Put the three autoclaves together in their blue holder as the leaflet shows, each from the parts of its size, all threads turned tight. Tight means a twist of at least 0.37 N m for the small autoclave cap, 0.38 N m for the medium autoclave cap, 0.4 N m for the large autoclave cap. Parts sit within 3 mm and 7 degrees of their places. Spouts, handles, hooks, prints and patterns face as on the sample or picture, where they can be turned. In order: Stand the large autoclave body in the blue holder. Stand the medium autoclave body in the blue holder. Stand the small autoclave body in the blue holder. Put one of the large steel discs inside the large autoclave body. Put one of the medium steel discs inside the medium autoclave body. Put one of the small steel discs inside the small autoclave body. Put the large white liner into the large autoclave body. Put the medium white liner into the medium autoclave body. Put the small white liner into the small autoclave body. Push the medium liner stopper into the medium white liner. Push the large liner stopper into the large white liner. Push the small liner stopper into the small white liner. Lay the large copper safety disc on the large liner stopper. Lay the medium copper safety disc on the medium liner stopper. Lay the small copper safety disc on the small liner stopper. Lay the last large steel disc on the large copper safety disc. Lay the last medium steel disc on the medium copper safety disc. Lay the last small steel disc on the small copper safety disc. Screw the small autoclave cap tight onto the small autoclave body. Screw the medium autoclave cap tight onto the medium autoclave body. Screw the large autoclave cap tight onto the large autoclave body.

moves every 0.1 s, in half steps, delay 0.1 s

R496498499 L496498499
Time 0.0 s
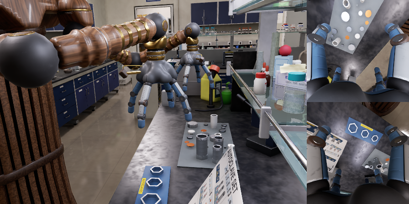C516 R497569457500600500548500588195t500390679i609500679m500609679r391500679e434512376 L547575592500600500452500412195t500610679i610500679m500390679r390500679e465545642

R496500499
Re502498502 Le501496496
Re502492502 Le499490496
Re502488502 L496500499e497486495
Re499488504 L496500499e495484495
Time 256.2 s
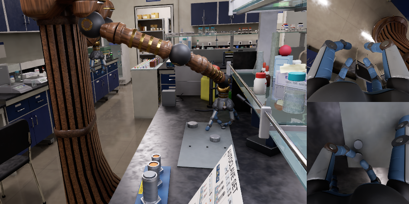C516 R600648622502600500445501584026t500478663i631500670m500523663r367500667e527531563 L378582790500600500592500461059t500540679i539500678m500461678r461500678e323552711

R498474497r508500505
R490462493i499500500r508500505
R478452487i498500501r508500505e505466456
R458454474i495500503r509500505e501464437
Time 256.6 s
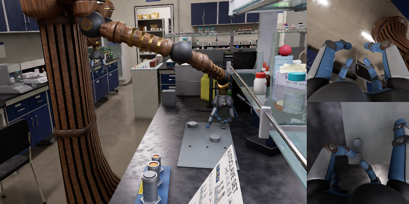C516 R598641621502600500445501584026t500478664i629500671m500523663r375500673e528526556 L378582790500600500592500461059t500540679i539500678m500461678r461500678e323552711

R437468459i494500504e492470419
R423482447e485476409
R421484437i498500501r504500502e478480407
R423484427500502503500e471480407
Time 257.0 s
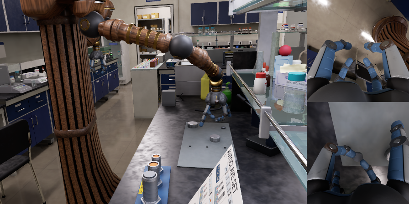C516 R583636611503600500445502584025t500478664i623500674m500523663r382500676e525520535 L378582790500600500592500461059t500540679i539500678m500461678r461500678e323552711

R426484421e468478409
R432484416i499500500e463478410
R437484412e458478414
R442484411i497500501e452478416
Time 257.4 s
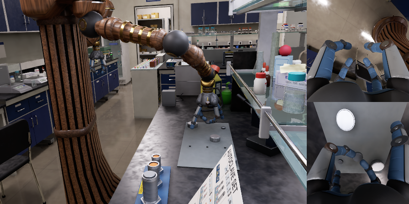C516 R568632593503600499446502584025t500478664i622500675m500523663r384500677e516514515 L378582790500600500592500461059t500540679i539500678m500461678r461500678e323552711

R443484410500502503500i496500502e450476420
R443486410e448474424
R444484412t500514489i496500501e445470426
R443484410e439472428
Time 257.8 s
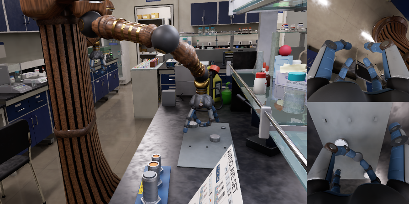C516 R555629573502600500447501585025t500478664i617500676m500523663r384500677e504509497 L378582790500600500592500461059t500540679i539500678m500461678r461500678e323552711

R443482410e433472430
R444484412501502502500e431468434
R444484412e430466440
R443484413e431468447
